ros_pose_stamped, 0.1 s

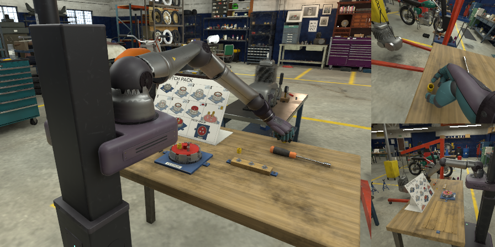R 757 -207 15, 42 -1 -91, -2 -100 0, 19, tips 15 23 124, 15 71 125, 7 43 74, -10 40 66, -22 39 59. Base. Camera -376 -541 489, 73 59 -34, 63 -78 0
pose: {position: {x: 0.7569, y: -0.2068, z: 0.0146}, orientation: {x: 0.977, y: -0.007, z: 0.215, w: 0.004}}
gripper: {position: 0.0191}
thumb: {thumb_x: 0.0151, thumb_y: 0.0229, thumb_z: 0.1240}
index: {index_x: 0.0155, index_y: 0.0708, index_z: 0.1251}
middle: {middle_x: 0.0067, middle_y: 0.0432, middle_z: 0.0739}
ring: {ring_x: -0.0097, ring_y: 0.0403, ring_z: 0.0658}
little: {little_x: -0.0215, little_y: 0.0389, little_z: 0.0594}
base: {forward: 0.0000, left: 0.0000, turn_left: 0.000}

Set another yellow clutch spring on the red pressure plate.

pose: {position: {x: 0.7572, y: -0.2068, z: 0.0143}, orientation: {x: 0.976, y: -0.007, z: 0.216, w: 0.004}}
gripper: {position: 0.0177}
thumb: {thumb_x: 0.0152, thumb_y: 0.0254, thumb_z: 0.1240}
index: {index_x: 0.0155, index_y: 0.0689, index_z: 0.1250}
middle: {middle_x: 0.0066, middle_y: 0.0433, middle_z: 0.0734}
ring: {ring_x: -0.0097, ring_y: 0.0407, ring_z: 0.0657}
little: {little_x: -0.0213, little_y: 0.0389, little_z: 0.0593}
base: {forward: -0.0001, left: 0.0002, turn_left: 0.000}
